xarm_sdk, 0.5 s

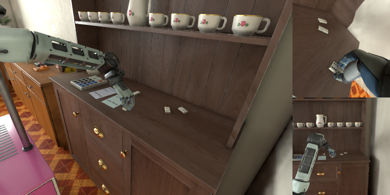R 516 588 38, 0 0 -100, 100 7 0, 19, tips 13 23 104, 19 55 105, 6 55 105, -8 33 49, -18 33 44. Camera 965 177 402, -56 69 -46, 75 65 6
arm.set_servo_cartesian([515.8, 587.9, 37.7, 179.9, -0.2, 94.1])
arm.set_gripper_position(204)
arm.move_thumb(12.6, 23.1, 104.2)
arm.move_index(19.5, 54.8, 104.9)
arm.move_middle(5.7, 55.3, 105.0)
arm.move_ring(-7.9, 33.4, 48.8)
arm.move_little(-17.5, 33.0, 44.0)

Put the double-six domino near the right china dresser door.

arm.set_servo_cartesian([597.9, 585.7, 45.5, 180.0, -0.1, 93.6])
arm.set_gripper_position(50)
arm.move_thumb(13.7, 37.2, 100.1)
arm.move_index(18.8, 47.3, 103.0)
arm.move_middle(5.2, 49.3, 102.3)
arm.move_ring(-8.8, 35.3, 47.2)
arm.move_little(-17.8, 34.9, 42.4)
